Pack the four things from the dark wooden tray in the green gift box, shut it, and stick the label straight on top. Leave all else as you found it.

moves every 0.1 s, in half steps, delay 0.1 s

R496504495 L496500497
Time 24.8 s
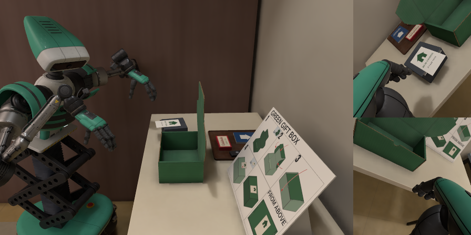C523 R423624482500600499596500472096t515488623i521606624m504606625r487607622l472604602e347626439 L452612575500600500404500528096t515512623i521394624m504394625r487393622l472396602e425595659

hold
R496504495 Li501500500r500511501l500502501
Li502500500m501500500r500542494l502524507
Li502500500m502500500r502563467l506554496
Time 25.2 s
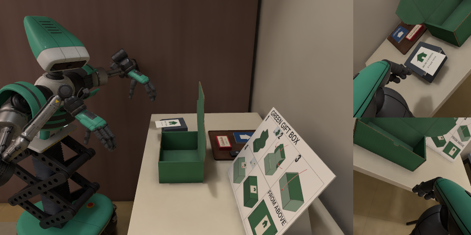C523 R424624481500600499596500472096t515488623i521606624m504606625r487607622l472604602e347626438 L452612575500600500404500528096t515512623i522394624m504394625r487401622l472398603e425595659

Lr503550448l507560468
Ll505537455
Ll501510466
Ll500500486
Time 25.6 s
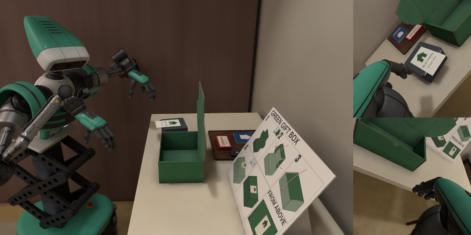C523 R424624482500600499596500472096t515488623i521606624m504606625r487607622l472604602e347626438 L452612575500600500404500528096t515512623i523394624m506394625r490461572l479462570e425595659

Lr500499495l500499494
L509494487500502500500
L526482472500504500500
L554478451501512497500
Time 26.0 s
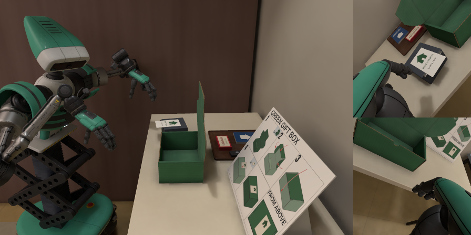C523 R424623482500600499596500472096t515488623i521606624m504606625r487607622l472604602e347626438 L455610572500600500405499530096t515512623i523394624m506394625r490460566l479461560e427594656

L579484435501520497500
L585494441501524497500
L575498462503524496500
L548498484503516496500
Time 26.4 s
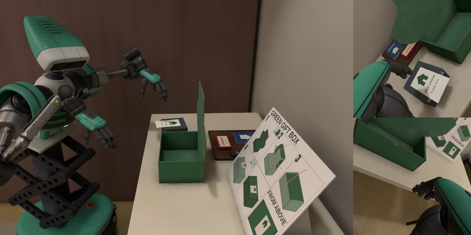C523 R424624481500600499596500472096t515488623i521606624m504606625r487607622l472604602e347626438 L469608562500600502409500542096t515512623i523394624m506394625r490460566l479461560e433594648

L519498493
hold
hold
L497502499
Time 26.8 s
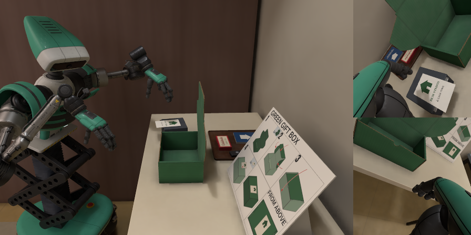C523 R424624482500600499596500472096t515488623i521606624m504606625r487607622l472604602e347626438 L474608561501600502412500547096t515512623i523394624m506394625r490460566l479461560e434595645

hold
hold
L494502496
hold
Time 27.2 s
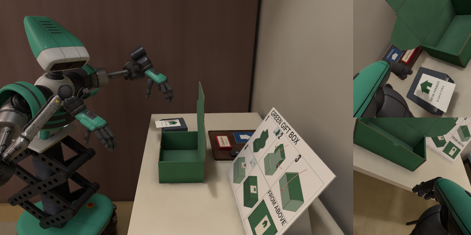C523 R424624482500600499596500472096t515488623i521606624m504606625r487607622l472604602e347626438 L474608561502600502411500547096t515512623i523394624m506394625r490460566l479461560e434595645

hold
hold
R494496496 L496492497
R493480495501500497500e522484509 L495476498499502498500e491502504
R493462495e517464512 L495456498e490496498
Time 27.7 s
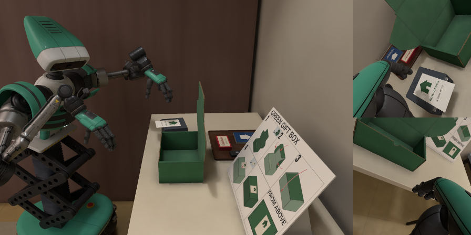C523 R424623482500600499596500472096t515488623i521606624m504606625r487607622l472604602e347625438 L473608561502600502411500547096t515512623i523394624m506394625r490460566l479461560e434595645

R492448497e518450514 L493442499499500498500e488488493
R490450498e523452515 L493446499e487484491
R496456495e521454516 L497454499e487482495
R497464495e516456514 L501464497e482478500
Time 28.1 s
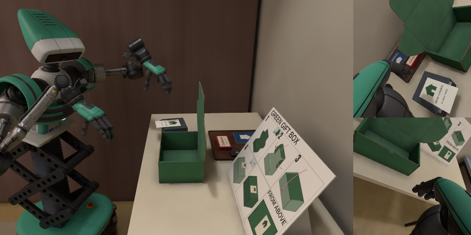C523 R423613482501600499596499472096t515488623i521606624m504606625r487607622l472604602e346617440 L472597561503600501412502547096t515512623i523394624m506394625r490460566l479461560e433592641

R497464495e517458516 L500464496e484478499
R496464495e517460516 L498462496e484478499
R496468497e517462516 L499466498e483484497
R498480496e512466516 L499478498e482490500
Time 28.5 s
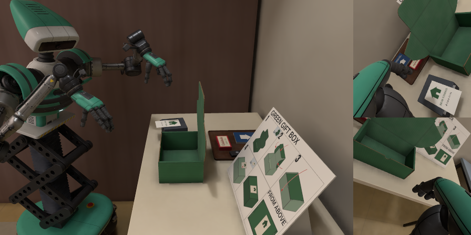C523 R423604482501600499596499472096t515488623i521606624m504606625r487607622l472604602e344607441 L473588561502600502412501547096t515512623i523394624m506394625r490460566l479461560e431586639

R499494494501500502500e516482514 L501494497501500502500e486504498
R497504495 Le492512502
hold
hold
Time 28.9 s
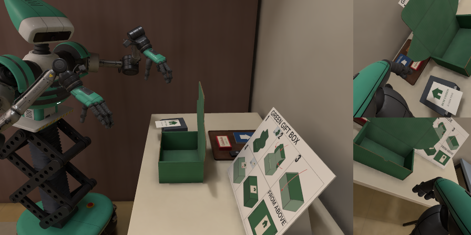C523 R423602482500600500596500472096t515488623i521606624m504606625r487607622l472604602e342602443 L473586561501600502412500547096t515512623i523394624m506394625r490460566l479461560e429586636

L496496497
hold
B502501495
B506504485
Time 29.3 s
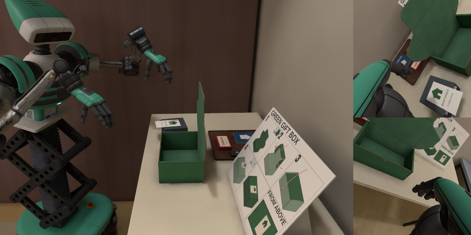C523 R424601482500600500596500472096t515488623i521606624m504606625r487607622l472604602e342602443 L474586561502600502412501547096t515512623i523394624m506394625r490460566l479461560e429586636

B512507472
B517510460
B522512449
B525514439
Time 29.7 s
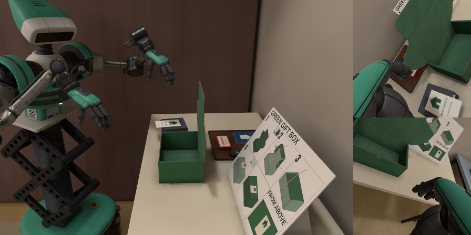C523 R422601475500600500593500464096t515488623i521606624m504606625r487607622l472604602e336602444 L479586550502600502416501555096t515512623i523394624m506394625r490460566l479461560e444586627

B529515430
B531517424
B533518419
B534518416
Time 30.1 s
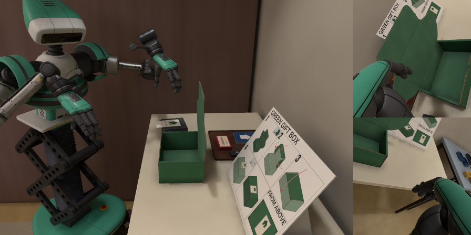C523 R417602463500600500586500448096t515488623i521606624m504606625r487607622l472604602e329602446 L486586527502600501427501568096t515512623i523394624m506394625r490460566l479461560e462586612

B534517416
B533516417
B532517422
B531517429
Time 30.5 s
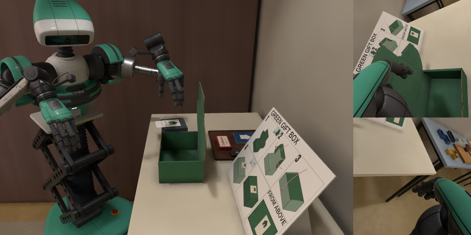C523 R406602447500600500571500430096t515488623i521606624m504606625r487607622l472604602e318602452 L488586493502600501445500583096t515512623i523394624m506394625r490460566l479461560e485586584

B528516438
B524515447
B519512457
B514508468
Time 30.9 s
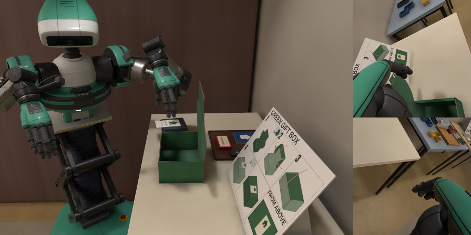C523 R396602438500600500557500418096t515488623i521606624m504606625r487607622l472604602e310602459 L485586469502600501461500592096t515512623i523394624m506394625r490460566l479461560e499586558

B508504481
hold
hold
hold
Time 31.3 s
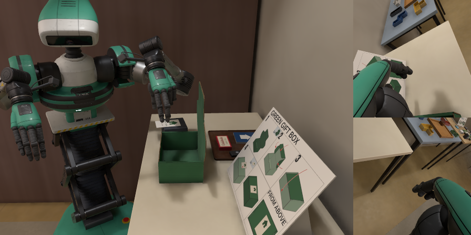C523 R392602435500600500552500414096t515488623i521606624m504606625r487607622l472604602e309603461 L483587459502600501467500594096t515512623i523394624m506394625r490460566l479461560e501586547

hold
hold
hold
hold
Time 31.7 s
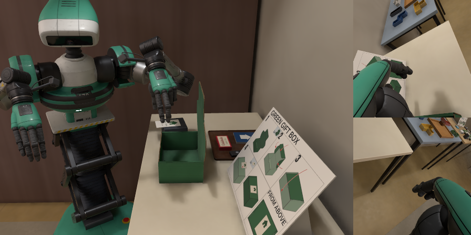C523 R391602436500600500552500414096t515488623i521606624m504606625r487607622l472604602e309603461 L482586461503600500467501594096t515512623i523394624m506394625r490460566l479461560e502586547

hold
hold
L502470504500502500500
L505440506497504499500
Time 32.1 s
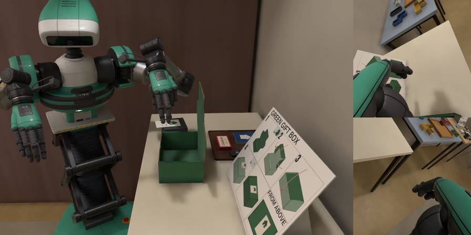C523 R392602436500600500552500414096t515488623i521606624m504606625r487607622l472604602e309603461 L482586460503600500467501594096t515512623i523394624m506394625r490460566l479461560e502586547

L518408514494510496500
L535396525488518494500
L560400542481526494500
L583422557475532494500
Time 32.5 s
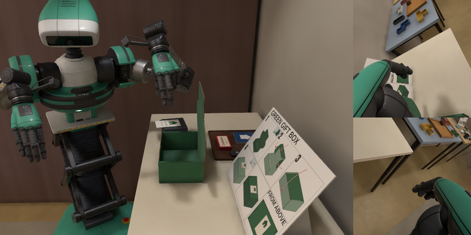C523 R392602435500600500552500414096t515488623i521606624m504606625r487607622l472604602e309603461 L486570463504600496474505596096t515512623i523394624m506394625r490460566l479461560e502579546

L602452568471536496500
L611480573470536497500
L612506575472534498500
L610522576475532499500
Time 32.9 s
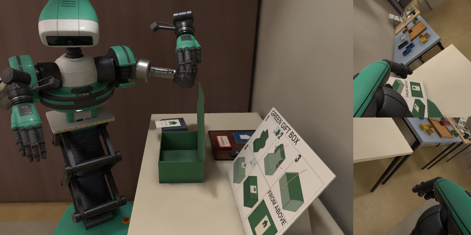C523 R392602436500600500552500414096t515488623i521606624m504606625r487607622l472604602e309603461 L505559474504597476498525597096t515512623i523394624m506394625r490460566l479461560e507582563

L607538575479530499500
L602550573484526499500
L598560573489520501500
L592566571494516501500
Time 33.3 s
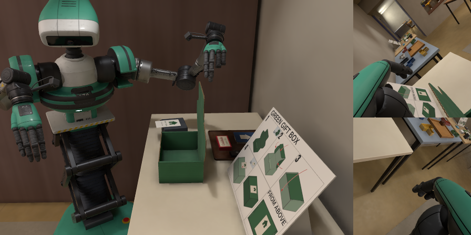C523 R392602436500600500552500414096t515488623i521606624m504606625r487607622l472604602e309603461 L527565489497592460518540590096t515512623i523394624m506394625r490460566l479461560e507590580

L588572571497512499500
L583578571502508499500
L577582572505504497500
L572584570510502497500
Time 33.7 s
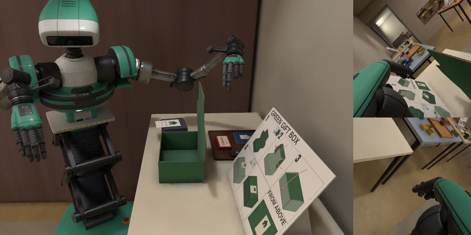C523 R392602436500600500552500414096t515488623i521606624m504606625r487607622l472604602e309603461 L546579503493590457526544586096t515512623i523394624m506394625r490460566l479461560e505593587

L568586571513498496500
L566586572515494495500e496494524
L562588572520490495500e495492527
L558588574522488494500
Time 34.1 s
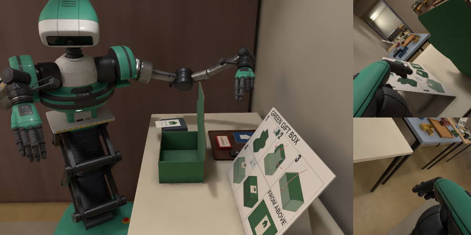C523 R392602436500600500552500414096t515488623i521606624m504606625r487607622l472604602e309603461 L560597518496593463526537589096t515512623i523394624m506394625r490460566l479461560e504594591

L555588576526484494500
L553588577528482493500
L550588576529480495500
L546584571529478495500
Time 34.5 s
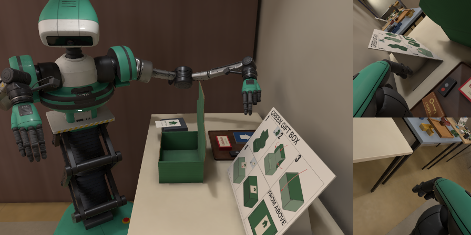C523 R392602436500600500552500414096t515488623i521606624m504606625r487607622l472604602e309603461 L572615534503598478517521596096t515512623i523394624m506394625r490460566l479461560e504593596

L535572559525482497500
L525554541519486498500
L512530521510492497500
hold
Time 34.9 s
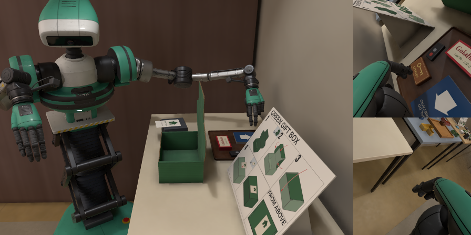C523 R392602436500600500552500414096t515488623i521606624m504606625r487607622l472604602e309603461 L580631547506600495505504600096t515512623i523394624m506394625r490460566l479461560e503593597

hold
hold
hold
hold
L502498499
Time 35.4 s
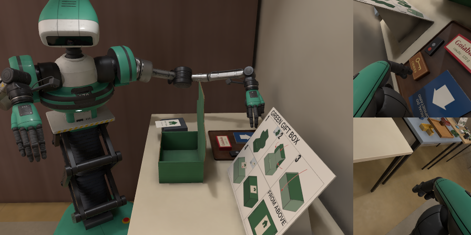C523 R392602436500600500552500414096t515488623i521606624m504606625r487607622l472604602e309603461 L581632548507600497504503600096t515512623i523394624m506394625r490460566l479461560e503593598

hold
L501498497
hold
hold
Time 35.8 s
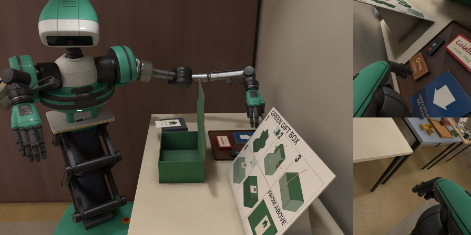C523 R392602436500600500552500414096t515488623i521606624m504606625r487607622l472604602e309603461 L581632547507600497504503600096t515512623i523394624m506394625r490460566l479461560e503593597

Li499492497m498493499
hold
hold
hold
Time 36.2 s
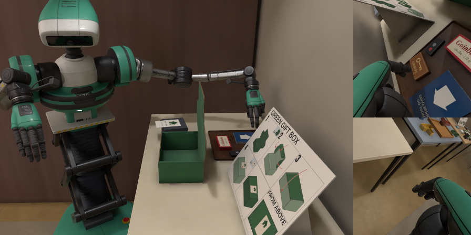C523 R392602436500600500552500414096t515488623i521606624m504606625r487607622l472604602e309603461 L581632547507600497504503600096t515512623i522388621m504388624r490460566l479461560e503593597

hold
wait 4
L498522501
L496546502
L496566502
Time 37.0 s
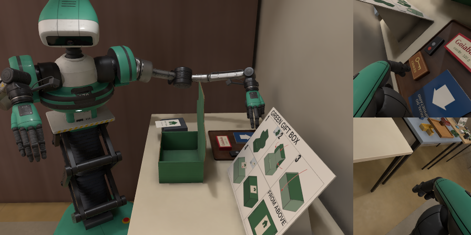C523 R392602436500600500552500414096t515488623i521606624m504606625r487607622l472604602e309603461 L581634547507600497504503600096t515512623i522387621m504387624r490460566l479461560e503594597

L498568501
L500562500
L500552500
L500538500
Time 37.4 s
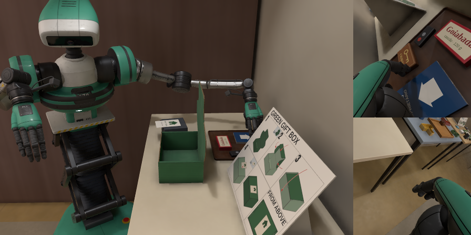C523 R392602436500600500552500414096t515488623i521606624m504606625r487607622l472604602e309603461 L580648548507600497504503600096t515512623i522387621m504387624r490460566l479461560e502599596

L500530500
L500516500
hold
hold
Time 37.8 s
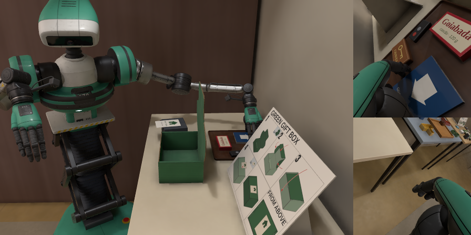C523 R392602436500600500552500414096t515488623i521606624m504606625r487607622l472604602e309603461 L580653548507600497504503600096t515513623i522387621m504387624r490460566l479461560e502601594

hold
Lt500497501i501513504m502509501
Lt500495501i501516504m502512501
Li501513503
Lt501500500i501502501m501506500
